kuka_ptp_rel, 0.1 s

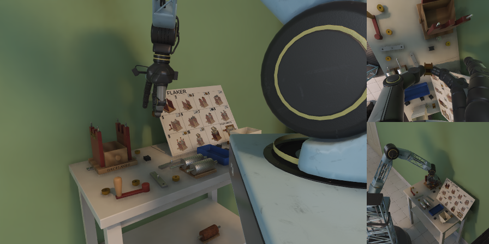R joints 43 29 -24 107 28 42 -17, 397 -575 1008, 16 -6 -98, 37 -92 12, 11, tips 0 -18 175, 30 95 176, 0 17 177, -30 94 177. Torso joints 505. Base. Camera 216 295 1155, 9 -97 -22, -100 -9 -4

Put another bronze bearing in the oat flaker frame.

PTP_REL {A1 -2.46, A2 0.10, A3 -1.77, A4 -0.11, A5 0.52, A6 -0.68, A7 6.83}
GRIP(0.0)
